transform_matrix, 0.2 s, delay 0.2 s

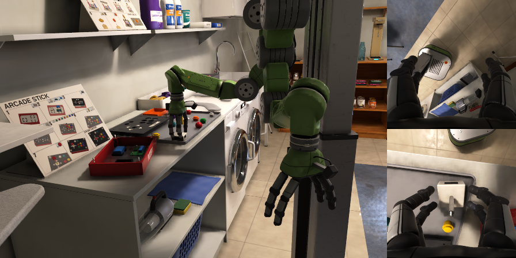R 418 -276 42, 0 0 -100, 21 98 0, 63, tips 18 -40 147, 18 39 147, -18 40 146, -18 -40 147. L 85 439 75, 0 0 -100, 92 39 0, 126, tips 18 74 147, 18 -74 147, -18 -74 147, -18 74 147. Base. Camera 294 1100 477, 4 -96 -29, -100 -3 -5
right matrix: -0.978 0.210 -0.002 0.418 0.210 0.978 0.000 -0.276 0.002 0.000 -1.000 0.042; gripper: 0.063; thumb: 0.018 -0.040 0.147; index: 0.018 0.039 0.147; middle: -0.018 0.040 0.146; ring: -0.018 -0.040 0.147
left matrix: -0.385 0.923 0.000 0.085 0.923 0.385 0.000 0.439 0.000 0.000 -1.000 0.075; gripper: 0.126; thumb: 0.018 0.074 0.147; index: 0.018 -0.074 0.147; middle: -0.018 -0.074 0.147; ring: -0.018 0.074 0.147
base: 0.000 0.000 0.000

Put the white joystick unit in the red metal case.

right matrix: -0.978 0.210 0.000 0.419 0.210 0.978 0.001 -0.276 0.001 0.001 -1.000 0.038; gripper: 0.064; index: 0.018 0.040 0.147
left matrix: -0.385 0.923 -0.001 0.086 0.923 0.385 0.001 0.439 0.001 0.000 -1.000 0.075
